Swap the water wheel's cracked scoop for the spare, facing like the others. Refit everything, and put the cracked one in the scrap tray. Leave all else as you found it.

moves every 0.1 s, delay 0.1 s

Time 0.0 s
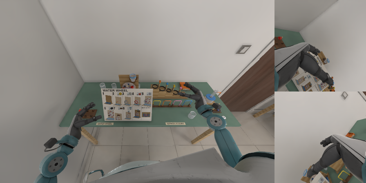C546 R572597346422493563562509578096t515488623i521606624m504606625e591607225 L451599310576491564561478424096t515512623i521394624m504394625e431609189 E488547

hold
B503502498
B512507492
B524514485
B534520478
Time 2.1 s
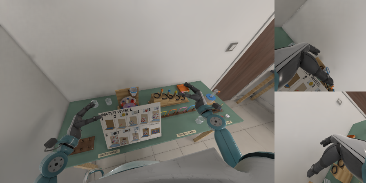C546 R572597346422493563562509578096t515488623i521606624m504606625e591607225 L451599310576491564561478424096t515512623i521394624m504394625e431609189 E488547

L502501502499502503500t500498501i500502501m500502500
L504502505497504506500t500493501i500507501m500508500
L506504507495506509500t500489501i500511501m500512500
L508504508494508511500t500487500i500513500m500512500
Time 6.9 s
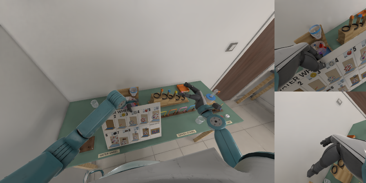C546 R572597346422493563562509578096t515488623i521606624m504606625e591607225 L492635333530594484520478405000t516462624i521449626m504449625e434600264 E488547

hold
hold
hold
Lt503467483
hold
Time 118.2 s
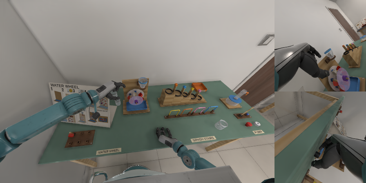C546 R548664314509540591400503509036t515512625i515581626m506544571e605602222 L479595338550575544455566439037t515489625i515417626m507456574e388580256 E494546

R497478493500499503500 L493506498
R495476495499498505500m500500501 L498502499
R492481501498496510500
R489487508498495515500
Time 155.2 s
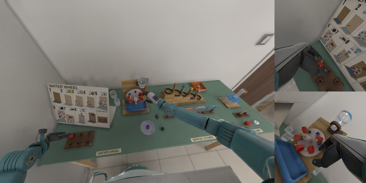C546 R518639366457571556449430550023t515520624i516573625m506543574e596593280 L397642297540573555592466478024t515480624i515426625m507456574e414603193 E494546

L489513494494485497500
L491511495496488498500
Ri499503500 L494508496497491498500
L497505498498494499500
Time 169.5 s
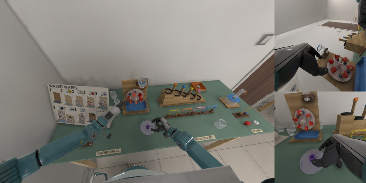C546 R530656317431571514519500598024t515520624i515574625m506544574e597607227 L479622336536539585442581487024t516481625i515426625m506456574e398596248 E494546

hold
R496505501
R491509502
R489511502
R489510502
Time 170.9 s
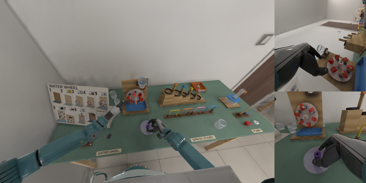C546 R524663318431571514519500598021t515522625i515572625m506544574e590611228 L479622336536539585442581487024t516481625i515426625m506456574e398596248 E494546

Rt500504500i500495500
Rt500504500i500495500
Rt500504500i500495500
Rt500505500i500495500
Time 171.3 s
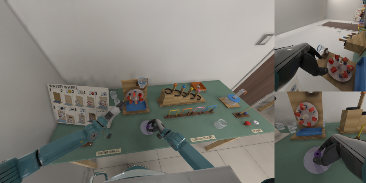C546 R523663318431571514519500598013t516527625i516566626m506544574e589611228 L479622336536539585442581487024t516481625i515426625m506456574e398596248 E494546

Rt500503499i500497499
Rt500508497i501491497m500500498
Rt501514496i502486496m500500497
Rt501516495i502486495m500500497
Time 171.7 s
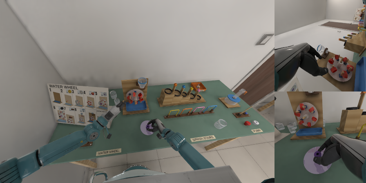C546 R523663318431571514519500598011t516528624i515564625m506544573e589611228 L479622336536539585442581487024t516481625i515426625m506456574e398596248 E494546

Ri502486496m500500497
Rm500500497
R500499500i502486496m500500497
R500493500i502485495m500500497
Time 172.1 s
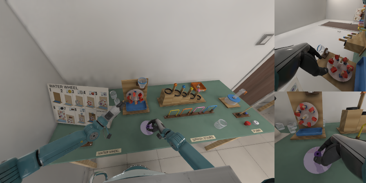C546 R523663318431571514519500598009t516529624i515564625m506544569e589611228 L479622336536539585442581487024t516481625i515426625m506456574e398596248 E494546

R500487500
R500484501501500499500m500500497
R499482501502499498500
R497482503506498495500m500500497
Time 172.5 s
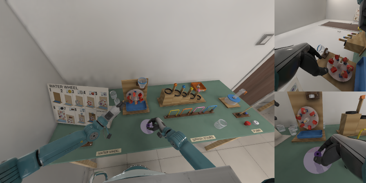C546 R523657319431571514519499598009t516529624i515564625m506544566e590611227 L479622336536539585442581487024t516481625i515426625m506456574e398596248 E494546

R494484505510497492500
R492487506512497489500
R491490506513496488500m500501499
R491492506514496489500
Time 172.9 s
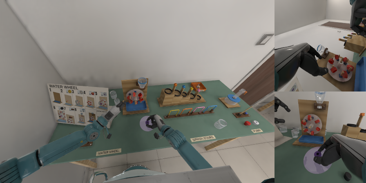C546 R521651321441577523514482597010t516529624i515564625m507544563e587612226 L479622336536539585442581487024t516481625i515426625m506456574e398596248 E494546

R491493506515495489500
R492494505516495490500
R492494505516494491500
R492495505516494492500
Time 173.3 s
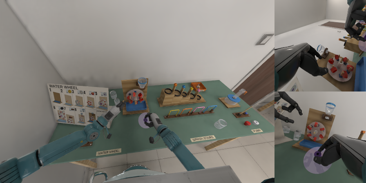C546 R518648324451579537502459591010t516529624i515564625m507545563e581613224 L479622336536539585442581487024t516481625i515426625m506456574e398596248 E494546

R492495505516493493500
R493496505517493494500
R493496505517492495500
R493496504516491494500
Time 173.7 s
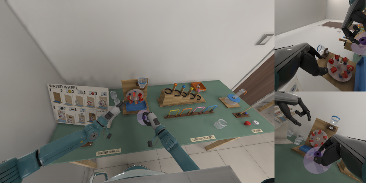C546 R514646327454573551487438577010t516529624i515563625m507545563e578614224 L479622336536539585442581487024t516481625i515426625m506456574e398596248 E494546

R493495505515491494500
R493495505515490494500
R494496505514490493500
R494496505514489492500
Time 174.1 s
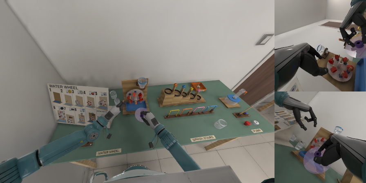C546 R511643329453564560471424558010t516529624i515563625m507545563e578614227 L479622336536539585442581487024t516481625i515426625m506456574e398596248 E494546

R494495505513489492500
R494495506512489491500
R494495506512488491500
R494494505512488491500
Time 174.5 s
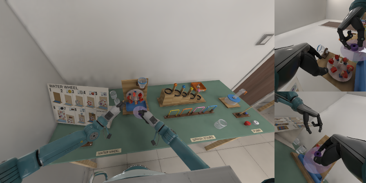C546 R508641332450558564453420536010t516529624i515563625m507545563e582614235 L479622336536539585442581487024t516481625i515426625m506456574e398596248 E494546

R494495505511488490500
R494495506511488490500t500515496e512495524
R495494507511488490500e510494525
R494494509510489490500
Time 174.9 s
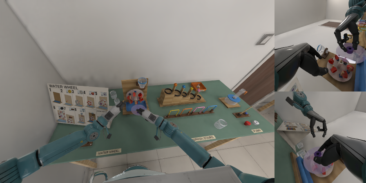C546 R506639334447555565437424512010t516529624i515563625m507545563e587612245 L479622336536539585442581487024t516481625i515426625m506456574e398596248 E494546

R494495511510490491500
R495497513508492493500
R496497514505494495500
R497498514502496497500
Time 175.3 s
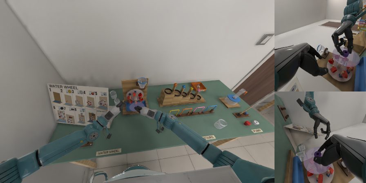C546 R503637339445552565427432493010t516529624i515563625m507545563e589609256 L479622336535539585442581487024t516481625i515426625m506456574e398596248 E494546

R498499513
R498499507500500500500
hold
hold
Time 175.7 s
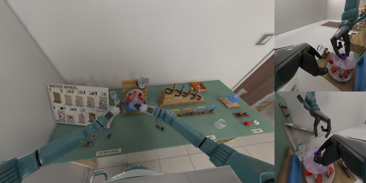C546 R502636343444553564426433491010t516529624i515563625m507545563e588607262 L479622336536539585442581487024t516481625i515426625m506456574e398596248 E494546

hold
R500501502
R499501505
R499500506
R499500505
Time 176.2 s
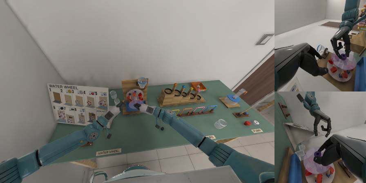C546 R502636344444553564426433491010t516529624i515563625m507545563e587607262 L479622336536539585442581487024t516481625i515426625m506456574e398596248 E494546

R499500504
R499500504
R500500504
R500500504
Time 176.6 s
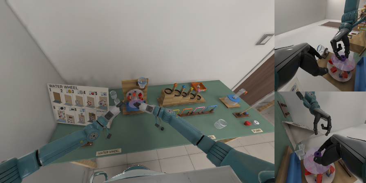C546 R502636346444553564426433491010t516529624i515563625m507545563e586607264 L479622336536539585442581487024t516481625i515426625m506456574e398596248 E494546

R499499505
R499499506
R499500506
R499500505
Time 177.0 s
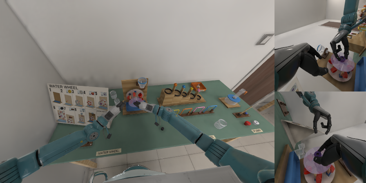C546 R502636348444553564426433491010t516529624i515563625m507545563e585607266 L479622336536539585442581487024t516481625i515426625m506456574e398596248 E494546

R500500505
R500500505
R500500506
R499500506
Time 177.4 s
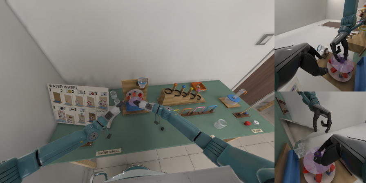C546 R501636351444553564426433491010t516529624i515563625m507545563e584606267 L479622336536539585442581487024t516481625i515426625m506456574e398596248 E494546

R499500505
R499500504
R500500503
R500500503
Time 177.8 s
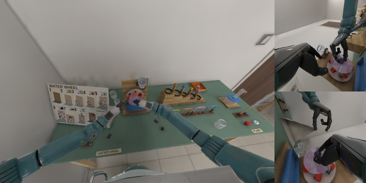C546 R501636353444553564426433491010t516529624i515563625m507545563e583606269 L479622336536539585442581487024t516481625i515426625m506456574e398596248 E494546

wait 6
Rt499515496
Rt499509498i501492498
R500500504t500501500i500499500
Rt500499500i500501500
Rt500499500i500502500
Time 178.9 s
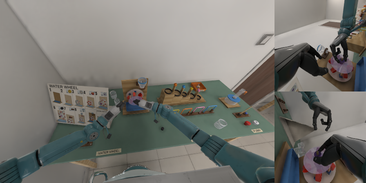C546 R501636353444553564426433491011t516528624i515564625m507545563e583606269 L479622336536539585442581487024t516481625i515426625m506456574e398596248 E494546

Rt500498500i500502500
Rt500497500i500503500
Rt499491500i500510500m500499504
Rt498484499i499518500m500498507
R502498499t498481499i500522500m500498507
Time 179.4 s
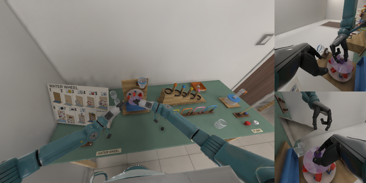C546 R501636353444553564426433491017t517524624i516567625m507544564e582606270 L479622336536539585442581487024t516481625i515426625m506456574e398596248 E494546

R507493493t498484499i500518500m500500506
R512491487500501501500t499494500i500509500m500501504
R516492482498503503500t500503501i500497501m500501503
R518496481495505506500i499493501
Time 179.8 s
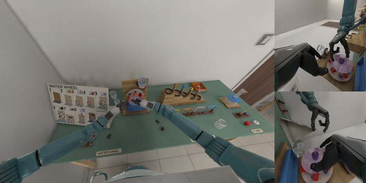C546 R504634350445552565427433492046t515505624i515590625m507543572e587606266 L479622336536539585442581487024t516481625i515426625m506456574e398596248 E494546

R519502482492508509500t500505500i500494500
R519506484490510510500i500497500
R518509485490511511500t500501500
R516510486490511511500
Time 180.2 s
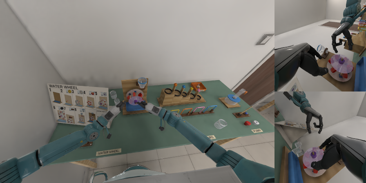C546 R512634343446554565435425507037t515511624i515583625m507544574e592608254 L479622336536539585442581487024t516481625i515426625m506456574e398596248 E494546

R515510486489511511500
R516510487489511511500m500500501
R515509487489511510500
R515509487489511509500
